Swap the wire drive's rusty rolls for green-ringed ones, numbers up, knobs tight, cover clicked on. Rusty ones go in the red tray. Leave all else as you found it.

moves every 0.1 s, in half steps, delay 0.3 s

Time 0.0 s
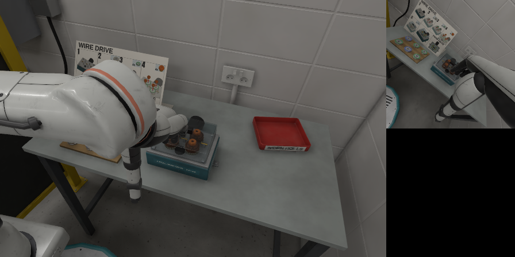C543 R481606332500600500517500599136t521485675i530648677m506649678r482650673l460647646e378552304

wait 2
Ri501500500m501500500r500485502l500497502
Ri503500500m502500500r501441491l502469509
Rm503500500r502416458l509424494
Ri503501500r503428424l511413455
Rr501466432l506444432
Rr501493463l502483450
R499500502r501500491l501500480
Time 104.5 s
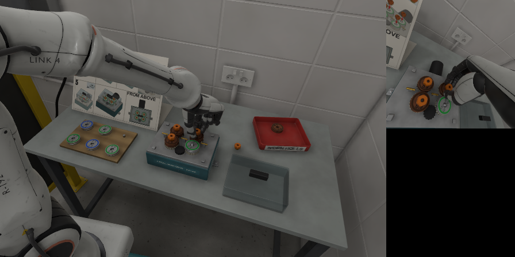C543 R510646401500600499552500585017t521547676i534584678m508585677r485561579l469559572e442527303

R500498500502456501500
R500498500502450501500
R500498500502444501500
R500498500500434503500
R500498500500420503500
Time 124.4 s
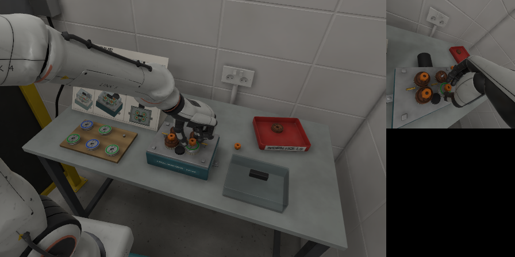C543 R506644388500600499583501556029t521541676i533591678m509592677r486557593l470555585e434526292

R501498498503476500500
R500498500502476501500
R500500500502474501500
R501500498502474501500
R503498500502472501500
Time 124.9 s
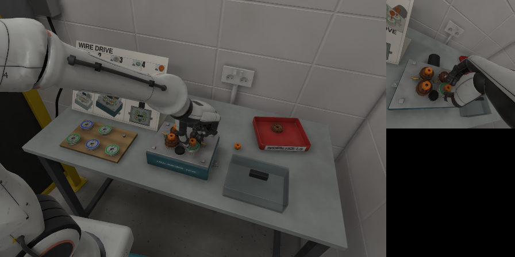C543 R506644388501600499563500577029t521541676i533591678m509592677r486557593l470555585e433526292

R502496501502466501500
R500498500500462500500
R500500500502458501500
R500498500502452501500
R501500498502446501500
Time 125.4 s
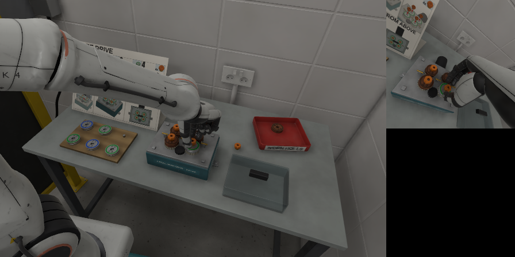C543 R506644388500600500539500592029t521541676i533591678m509592677r486557593l470555585e435526294

R501500498500436503500
R501500498499422502500
R501500498499410502500
R501502498497400503500
R503506497497394503500
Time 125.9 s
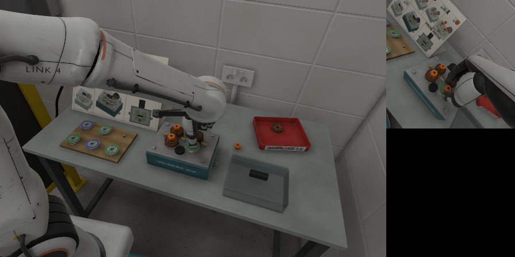C543 R506643389501600500490500600029t521541676i533591678m509592677r486557593l470555585e444527301

R503514497496394505500
R500516497495412503500
R500512500495452503500
hold
hold
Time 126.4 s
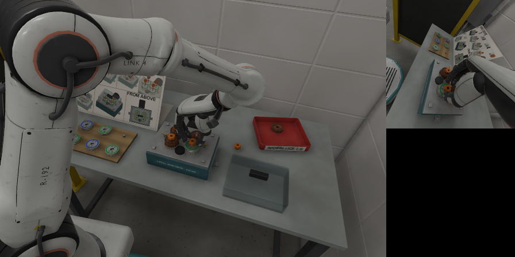C543 R507644388502600502413500550029t521541676i533591678m509592677r486557593l470555585e465535318

R498498496
hold
hold
hold
R500498497
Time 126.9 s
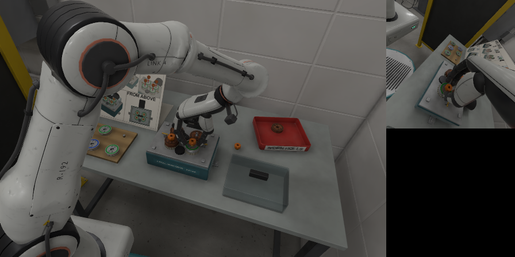C543 R507646388500600500405500531029t521541676i533591678m509592677r486557593l470555585e469538323

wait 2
Rm500499500
Rt500504500i500497500m500496500
hold
Ri500497500m500496500
Rt500498500i500496500m500496500
Rm500496500
Ri500496500m500496500
Ri500496500m500501500
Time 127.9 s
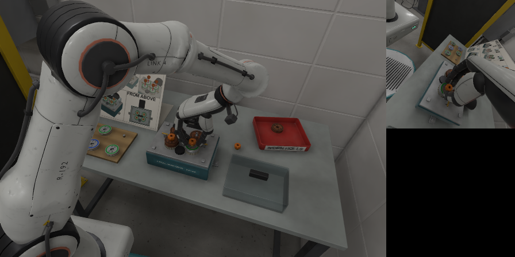C543 R507646388500600500405500531022t521544676i533588678m509587677r486557593l470555585e469538323

Ri500496500
R500500497t500502500i500500499m500499500
Rt501507499i499498499m500495499r500500498l500501498
Rt501512497i499496498m500493497r500500496l501500496
R498498499500502500500t501509498i499496499m500495498l501501496
R498498499500536500500m500494498r500500496l501501496
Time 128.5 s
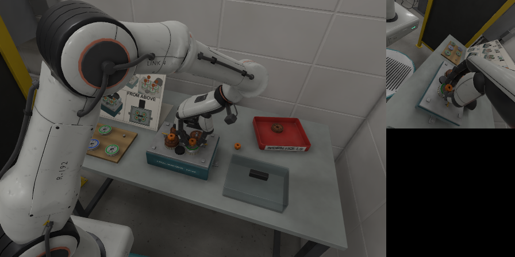C543 R507646388500600500405500531022t521542676i534584678m509586678r486557593l470555585e469538323

R498498499501578498500i499496499r499500496l501501496
R500498497501602498500t500509498i499495499r499500496
R500498497501612498500t500511497m500493497r500501496l500501497
R500498497503606497500i499494498r500501496l500501497
R498498496504596495500r500501496l500501497
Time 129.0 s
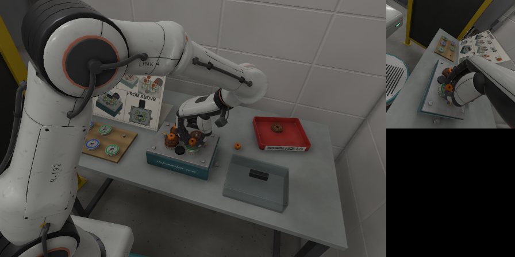C543 R507646388500600499417500556018t522545676i533584677m509584678r486557588l470557579e465535318

R498498496501584496500t501511497m499493497r499501496l500501497
R498498496501572496500
R500498497501562496500
R498498496501552496500r500502499l500501499
R498498496500544497500
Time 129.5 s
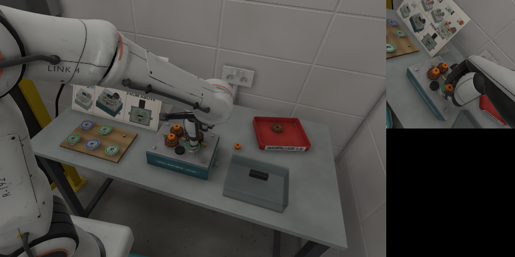C543 R506646388499600499498501600018t521545676i533583678m509585678r486558582l469558574e445527302

R498498496500538497500
R500500497500532497500
R500498497500528497500
R500498497498526499500
R500498497498524499500
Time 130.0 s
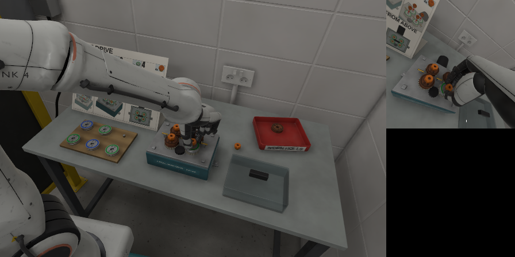C543 R506646388499600500545500590017t521546676i533584678m509585678r486560580l469559572e436526295

R500498497498524499500
R498498496498524499500
R498498496498524499500
R500498497498526499500
R500498497500530500500
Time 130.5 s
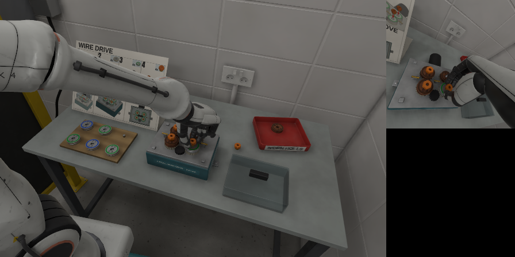C543 R507646389500600500565500576017t521546676i533584678m509585678r486560580l469559572e434526293

R500498497500536500500
R500498497498544499500
R500498497497556497500
R500498497498564499500
R500498497498576499500
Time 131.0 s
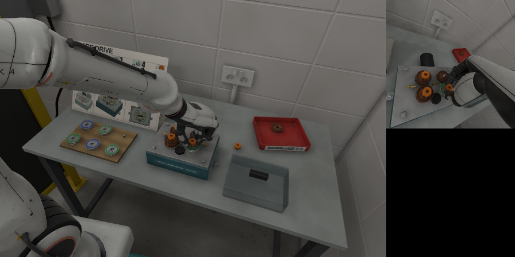C543 R507646389499600501584500555018t522546676i533584678m509585678r486560580l469559572e434526293

R500498497497590500500
R500498497497596500500
R500498497497602500500
R500498497496608502500
R500500497497610503500
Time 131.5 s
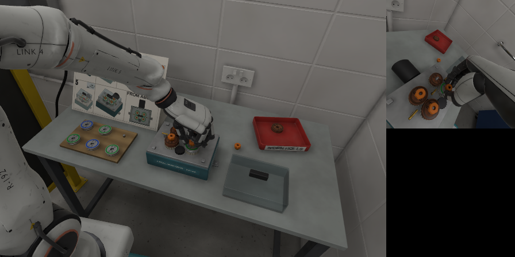C543 R507646389500600502599500490017t522545676i533584678m509584678r486560580l469559572e439527305

R500500497497612503500
R500498497497612503500
R500500497499608502500
R498500496500610503500
R498498496500610503500
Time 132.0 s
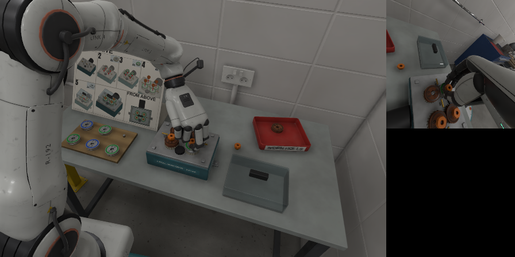C543 R507646388501600501541500409018t522545676i533583678m509584678r486560580l469559572e451536331

R500498497502608501500
R500498497503608503500
R498498496504606501500
R500498497504584501500
R500498497504544501500
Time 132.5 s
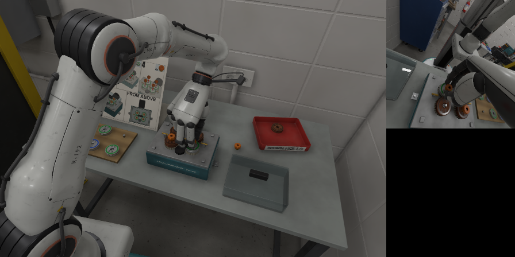C543 R507646388502600499440500420017t522545676i533583677m509584677r486560580l469559572e466546340

hold
hold
R498496499502496501500t500509498i500496499m500495499r500501499
R498494499502488501500t500503499i500498499m500498499
R498490499502460501500t500499500i500501500m500501500r500499500
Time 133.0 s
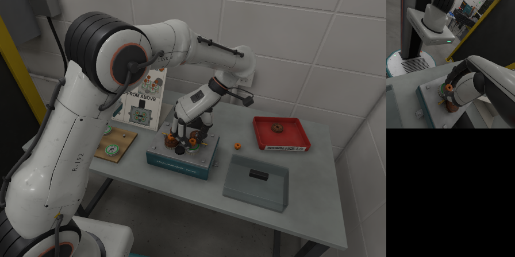C543 R507646388501600499405500468017t521545676i533583677m509584677r486560580l469559572e471545334

R500484497501428498500t500499500r500499500
R498486499500404497500t500499500i499502500m500502500
R498492499498392499500t500498500i500502500m500502500
R498498499497388500500i500504500m500504500r500500502l500499501
R498498499497388497500t500499500i500505500m500505500r500497504l501498505
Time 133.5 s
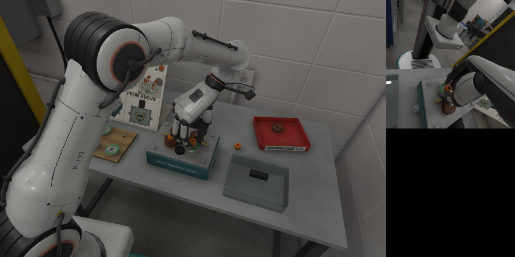C543 R507644388500600501419500441021t522543676i534585678m509585678r486560580l469559572e469545336

R498498499497388497500r500498508l500498504
R498496499497388497500i500503500r500499506l501498507
R501496498500390497500m500501500r500499504
R498496499501388498500r500500503l500500504
R498498499501388498500r500500503l501500502
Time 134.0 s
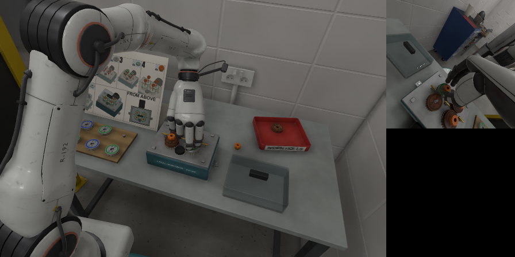C543 R507644388499600501511501401027t522541676i533590677m509590678r486557584l469557576e456539335

R498496499500390497500r500500503l501500502
R498496499501394498500r500500503l501500502
R497498497503402500500r500500503l500500502
R498498496503412500500l500499502
R498496496504424498500
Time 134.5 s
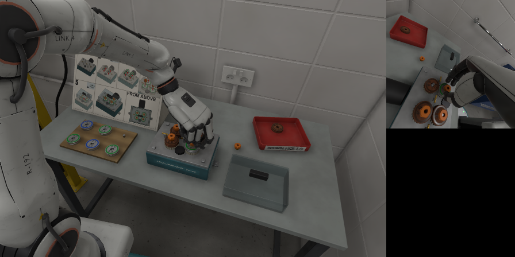C543 R507644388499600499592500462028t522541676i533591677m509591678r486557590l470556582e442529313

R497498497503434500500
R498498499503444500500
R501498498503452500500
R500498497503460500500
R501496498503466500500
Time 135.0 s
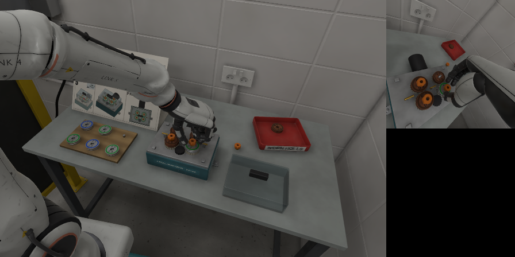C543 R506644388500600498592501540028t522541676i533591677m509591678r486557593l469555585e435526294

R501498498503472500500
R501500498502474501500
R501500498502474501500
R501498498502476501500
R500498500502476501500
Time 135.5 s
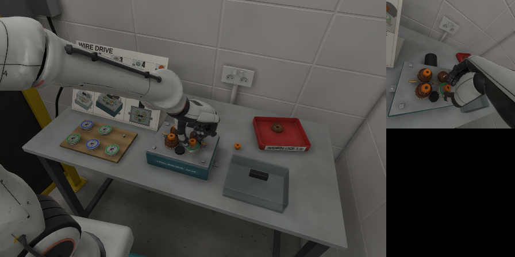C543 R506644388501600499571500571028t522541676i533591677m509591678r486557593l469555585e433526291

R500500500502472501500
R501500498502470501500
R500498500502468501500
R500498500502462501500
R501500498502458501500
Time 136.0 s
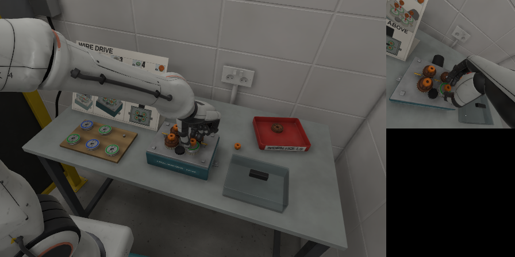C543 R506644388500600499551501586028t522541676i533591677m509591678r486557593l469555585e434526293

R501498498502452501500
R498500499500446500500
R500500500499434502500
R501502498500420503500
R503502497500410503500
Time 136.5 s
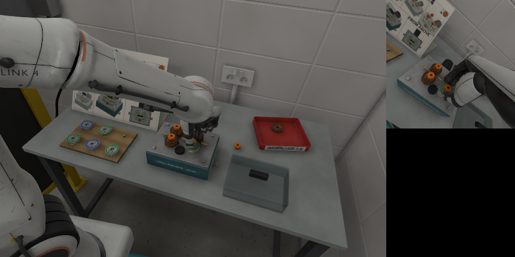C543 R506643388501600500515500599028t522541676i533591677m509591678r486557593l469555585e439526298

R501502496497400503500
R500504497497392503500
R501514498497392503500
R501518498495412503500
R500512497493454502500
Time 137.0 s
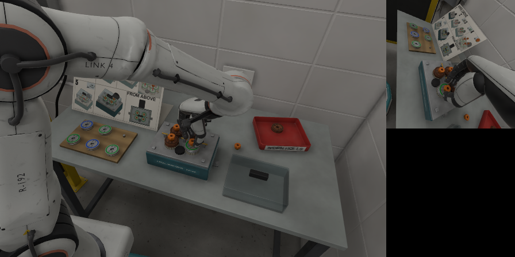C543 R506643388502600501440500580028t522541676i533591677m509591678r486557593l469555585e457530310

hold
hold
R500498497499500502500
hold
hold
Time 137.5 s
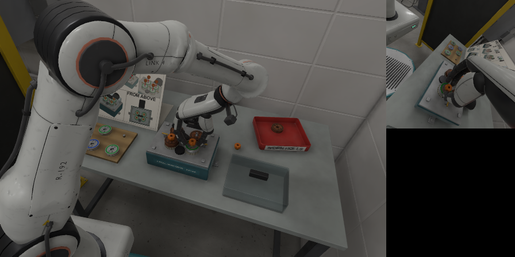C543 R507646388501600501405500531028t522541676i533591677m509591678r486557593l469555585e468538322

Rt500503501i500497501m500496500
Rm500495500
Rt500504500i500496500m500495500
Rt500501500i500494500m500495500
Ri500494500m500499500
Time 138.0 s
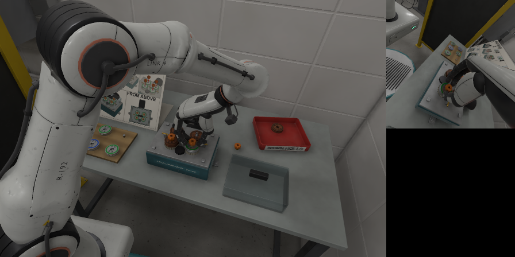C543 R507646388500600500405500531026t522543677i533590678m509590678r486557593l469555585e469538323

Ri500495500
R498500499t500503499i500498499m500498499
Rt500508498i500497499m500495499r500500499l501500499
Rt501512497i499496498m500494498r500500496l501501496
hold
R498498499500516500500i499495498r500500496l501501496
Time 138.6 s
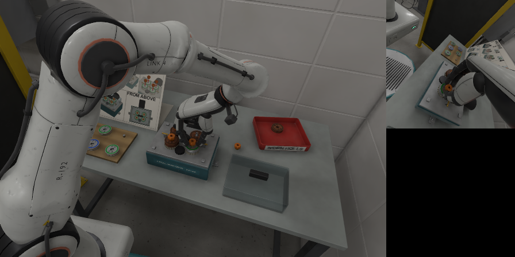C543 R507646388500600500405500531020t522543677i534584678m509586678r486557593l469555585e469538323

R498498499498558499500m500494498r499500496l501501497
R498498499500594497500t501512497r499500496l501501497
R498498496501608498500t501514496i499494498r500501496l500501497
R498498496504608498500t501515496m499493497r500501496l500500497
R500498497503598497500r500501496l500501497
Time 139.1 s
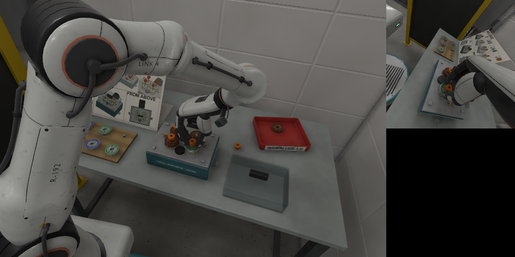C543 R507646388500600499418501557018t522545677i534583678m509585678r486557587l470557579e466536320

R498498499503592497500r500501496l500501497
R498498499501578496500m500492497l500501497
R498498496501568496500r499502498l500501498
R500498497501558496500
R500498497501546496500
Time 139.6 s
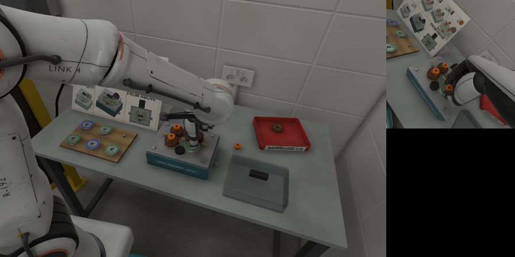C543 R506646388498600499498501600017t521546676i534583678m508585678r486558581l469559574e447527303

R500498497500540497500i498493498r500502499
R498498499500534497500
R498500499500530497500
R500498497500526497500
R500498497498524499500
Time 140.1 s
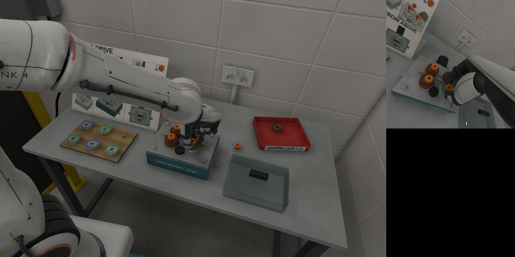C543 R506646388499600500545500589017t522546676i534584678m509586678r486561580l469559573e436526295

R500500497498524499500
R500500497498524499500
R500498497498524499500
R500500497498524499500
R500500497498528499500
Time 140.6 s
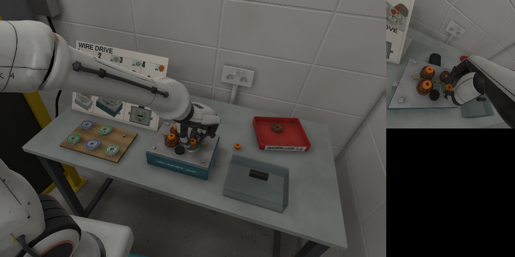C543 R506646388500600500566500575017t522546676i534584678m509586678r486561579l469559573e434526293

R500498497497534500500
R500500497497538500500
R500500497498548499500
R500498497498560499500
R501498498498570499500
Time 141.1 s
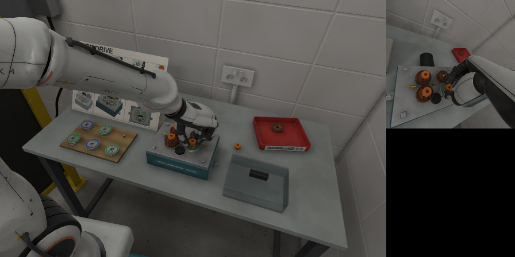C543 R506646388499600500584500554017t522546676i534584678m509586678r486561579l469559573e434526293

R501500498497582500500
R500500497497594500500
R500498497497600500500
R501498498497606500500
R500500497496610502500
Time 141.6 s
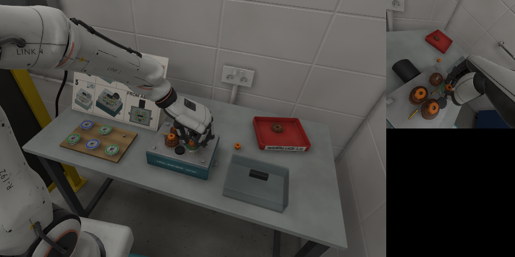C543 R507646389500600501600500490018t522546677i534584678m509585678r486561579l469559573e439527303

R500500497496610502500
R500500497497610503500
R501500496500610503500
R501500496500612503500
R498500496500610503500
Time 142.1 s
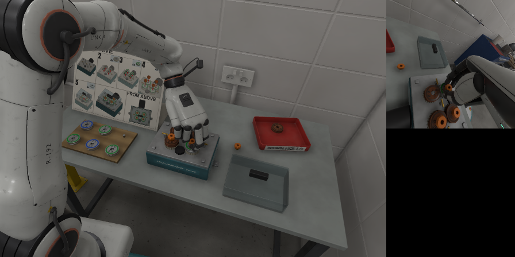C543 R507646389502600500542500409018t522545677i534584678m509585678r486561579l469559573e449535329

R498500496500610503500
R498500496503612503500
R500500497503608503500
R500498497503602503500
R500498497503564503500
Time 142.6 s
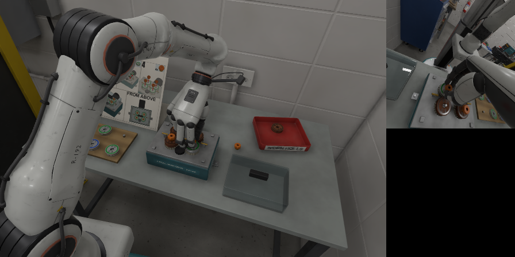C543 R507646388502600499441500419018t522545677i534583678m509584678r486561579l469559573e465545340

R500498497506522502500
hold
hold
R498498499t501512497i499496499m500494498
R498496499503490500500t501504499i500498500m500498499
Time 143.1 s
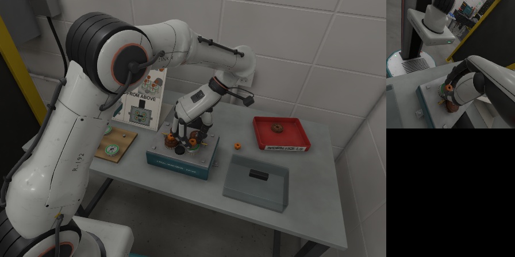C543 R507646388500600499405500468017t521545677i533583678m509585678r486561579l469559573e472545334

R498490499500458500500t500499500i500501500m500501500
R498484499500426500500t500499500
R498486499500406500500t499499500i500502500m500502500
R498492499498392499500t499498500i500502500m500503500
R497498500498390499500t500496500i500507500m500506500r500499502l500499502
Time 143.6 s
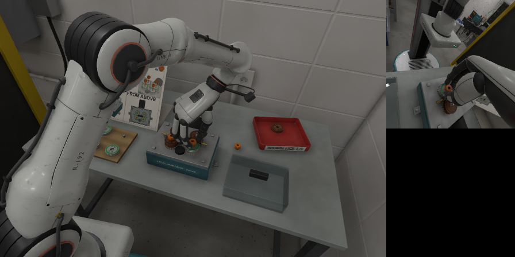C543 R507645388500600500415500448020t522543677i534584678m509586678r486561579l469559573e471545335

R500500500498390499500t500498500r500496505l501497504
R501498498498388499500i500505500r500497509l501497508
R498496499498388499500t500501500r500499506l501499505
R498496499500390497500r500499503l500499503
R500496500500390497500r500500503l500500502
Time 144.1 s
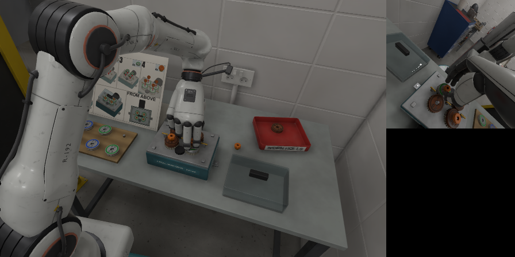C543 R507644388499600501500501400029t521540677i534590678m509591678r486558583l469557575e459541338

R500496500500388497500l500500502
R500496497501390498500r500501504l501500502
R498498496501396498500r500500503l501500502
R497498497503402500500r500500503l501500502
R498498499503412500500r500499502l500500502
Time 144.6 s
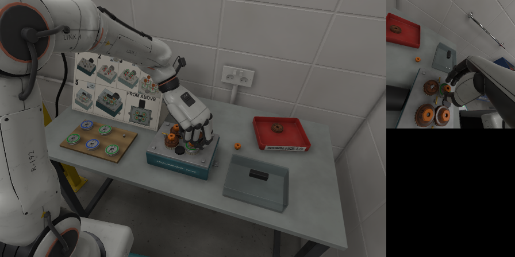C543 R507644388500600499587500451029t521541677i534591678m509592678r486558590l469556581e444530319

R498496499503422500500
R497498497503430500500
R500496497503442500500l501499501
R500496497503452500500
R501498498504460501500
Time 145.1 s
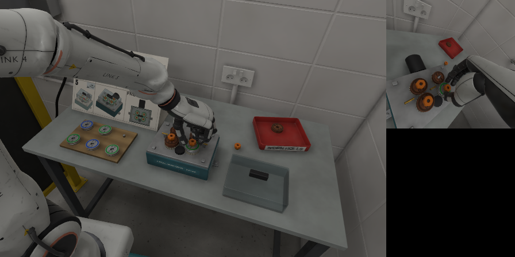C543 R506644388500600498594501534029t521541677i534591678m509592678r486557594l469556584e436526297

R501498498504466501500
R503498500503470500500
R501498498503474500500
R501498498503476500500
R501498498500476500500
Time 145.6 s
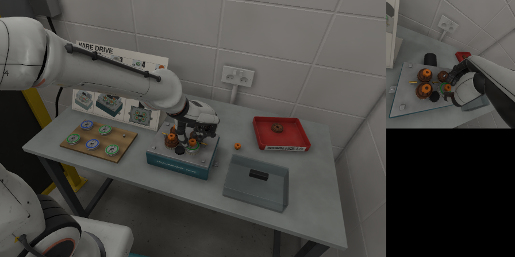C543 R506644388500600499572501569029t521541677i534591678m509592678r486557594l470555585e433526292

R501498498500474500500
R500500500502472501500
R500498500502472501500
R500498500502468501500
R501498498502464501500
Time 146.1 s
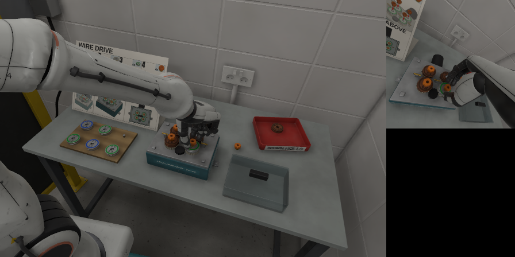C543 R506644388500600499553501585029t521541677i534591678m509592678r486557594l470555585e433526292

R501500498502456501500
R503498500502448501500
R501500498502442501500
R501500498499430502500
R501502498499420502500
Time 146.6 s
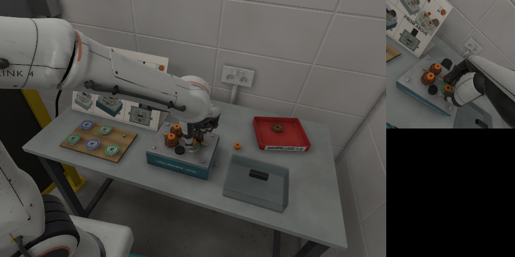C543 R506644388501600500519500598029t521541677i534591678m509592678r486557594l470555585e437526296

R501508498497410503500
R500516497497402503500
R501516498499426504500
R501508498499468504500
hold
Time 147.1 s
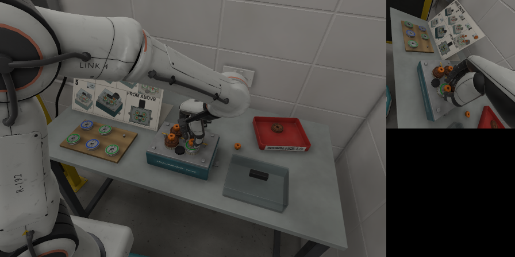C543 R506644388502600501447501585029t521541677i534591678m509592678r486557594l470555585e453529307

hold
R498500496497500500500
hold
Rt500504500i500497500m500496500
Rt500506500i500495500m500494500
